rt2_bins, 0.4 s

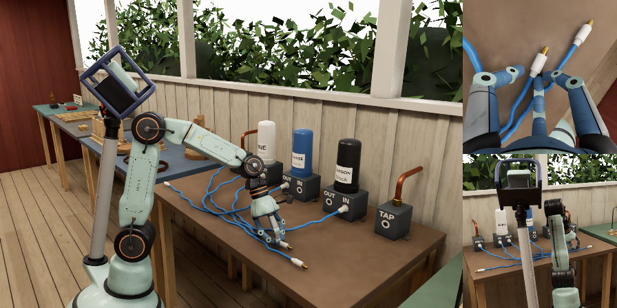R 329 -306 19, 1 -46 -89, -98 -17 8, 19, tips 0 -37 146, 12 8 147, -1 -1 145. Base. Camera -356 -989 607, 58 76 -29, 79 -61 -2

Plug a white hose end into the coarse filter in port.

0 123 126 136 130 127 121 222 128 128 128 128 128 128 128 128 128 128 128 128
